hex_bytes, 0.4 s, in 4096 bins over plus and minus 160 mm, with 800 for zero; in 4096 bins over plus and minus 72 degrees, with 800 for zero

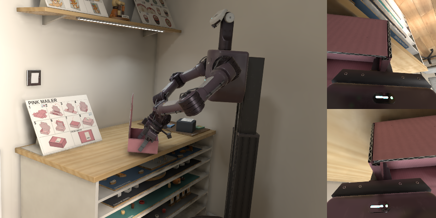R -108 524 1921, -55 83 -3, 4 0 -100, 9. L -87 526 1686, -53 85 -3, 5 0 -100, 9. Base. Camera 569, 1 18 98, 100 -7 0

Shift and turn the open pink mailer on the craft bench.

7118378DD800800800FFF70983B8D2800800800FFF800800800
